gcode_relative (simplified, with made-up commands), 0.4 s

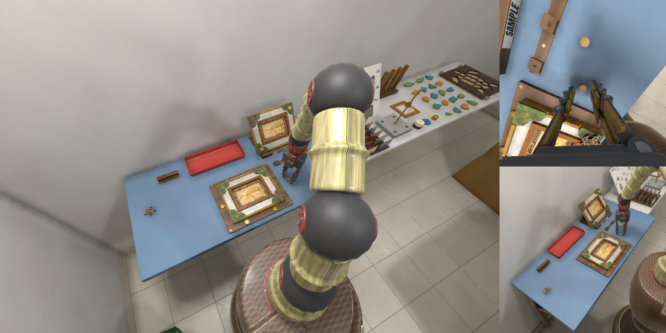R 418 -301 33, -1 1 -100, -91 -42 0, 33. Base. Camera 39 150 899, 50 -30 -81, -52 -86 0

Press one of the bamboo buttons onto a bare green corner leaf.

G91 G1 X-0.3 Y-0.3 Z-9.9
